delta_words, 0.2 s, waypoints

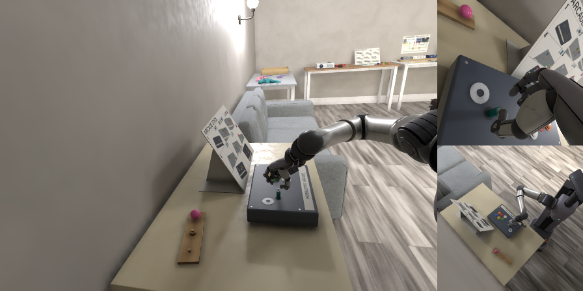R 153 445 709, -2 100 1, -69 -2 72, 15, tips 14 19 90, 15 57 91, 5 37 57, -8 35 50. Base. Camera 553, -3 37 93, 100 9 0

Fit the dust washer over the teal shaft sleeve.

R right 7 down 8 away 2 ccw 1 close 5t500504500i500496501m500500506r500499505 B500500500
